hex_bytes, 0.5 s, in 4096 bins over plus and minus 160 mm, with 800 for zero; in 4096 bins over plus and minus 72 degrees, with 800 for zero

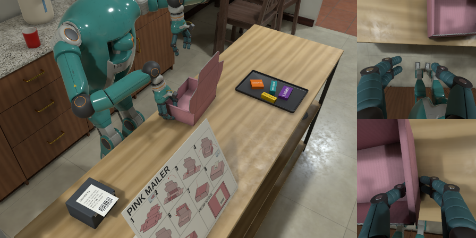R -24 972 1086, 35 93 -9, -54 12 -83, 19, tips 0 -20 145, 12 15 146, -12 17 147. L 18 825 1388, 13 98 -11, -58 -1 -81, 61, tips 0 40 146, 12 -38 147, -12 -38 147. Base. Camera 995, 0 68 74, 100 0 0

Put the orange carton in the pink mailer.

8A57A753D800800800C798007E880580082A8068008218007FE7FC7FF80080080084F800800800800800800800800800800800800
